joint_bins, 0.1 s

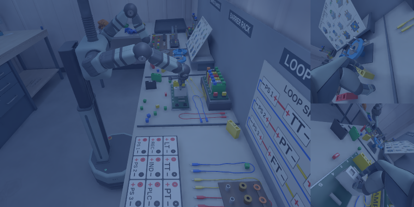R joints 112 19 24 71 -11 -42 -83, 581 -124 108, 0 0 -100, 13 99 0, 10, tips 13 22 105, 13 51 106, 6 38 53, -8 35 47. L joints 135 -6 -5 120 14 15 38, 496 279 110, 0 0 -100, -83 -56 0, 33, tips 13 -8 105, 13 -71 105, 5 -36 63, -8 -34 56. Torso joints 787. Base. Camera 342 -1212 796, 4 80 -59, 99 -10 -7

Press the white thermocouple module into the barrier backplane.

127 128 128 127 128 128 128 0 128 128 128 128 128 128 128 128 128 128 128 128 128 128 128 128 128 128 128 103 128 128 128 128 128 128 128 128 128 128 128 128 128 128 128 128
